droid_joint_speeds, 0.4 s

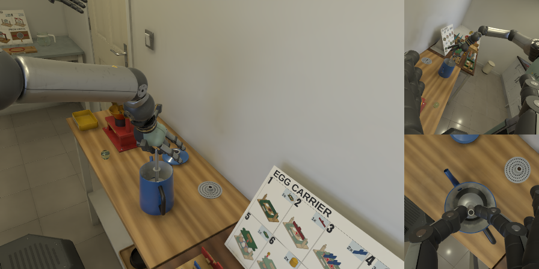R joints 52 84 -70 105 -48 0 155, 501 -427 235, 36 27 -89, 66 -75 4, 6, tips 0 -13 144, 23 81 144, 0 10 146, -23 81 144. L joints 94 84 -93 110 -15 63 -167, 476 223 590, 1 -99 -12, -90 -6 43, 126, tips 0 76 145, 23 -74 147, 0 -74 147, -23 -74 147. Torso joints 917. Base. Camera 129 -1066 773, 56 64 -54, 78 -62 7

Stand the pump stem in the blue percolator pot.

[-0.07, -0.16, -0.26, -0.22, 0.32, -0.03, -0.14, 1.00, 0.000, 0.000, 0.000, 0.000, 0.000, 0.000, 0.000, 0.000, 0.000, 0.000, 0.000, 0.000, 0.00, 0.00, 0.00, 0.00, 0.00, 0.00, 0.00, 0.00, 0.000, 0.000, 0.000, 0.000, 0.000, 0.000, 0.000, 0.000, 0.000, 0.000, 0.000, 0.000, 0.002, 0.000, 0.000, 0.000]
